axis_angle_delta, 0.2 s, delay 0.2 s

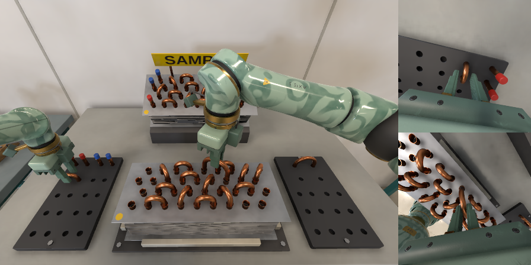R 464 -44 189, 0 0 -100, 87 -50 0, 11. L 525 417 47, 1 0 -100, 100 1 1, 27. Base. Head 0 41. Camera 174 0 526, 76 0 -65, 0 -100 0

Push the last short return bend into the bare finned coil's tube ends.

right position: 0.0 0.0 -1.6; rotation: -0.70 0.47 0.54 0.3; gripper: 0.0
left position: 0.0 0.0 -0.2; rotation: -0.23 0.97 -0.10 0.1; gripper: 0.0
